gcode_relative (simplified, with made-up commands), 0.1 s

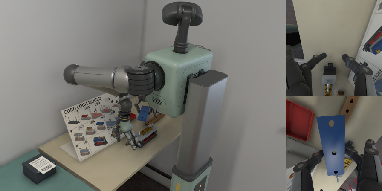R 400 -208 132, -1 -1 -100, -84 -54 1, 49, tips 0 -35 144, 23 87 141, 0 32 146, -23 78 145. L 295 86 93, 0 0 -100, 100 9 0, 42, tips 0 30 145, 23 -102 129, 0 -29 147, -23 -100 131. Base. Camera -600 1012 1018, 58 -69 -44, -74 -67 8

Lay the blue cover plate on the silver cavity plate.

T1 G91 G1 X-17.6 Y15.4 Z8.2 A-0.2 B0.1 C-5.0 S34.6
T2 G91 G1 X0.0 Y0.0 Z0.0 A0.0 B0.0 C0.0 S41.7
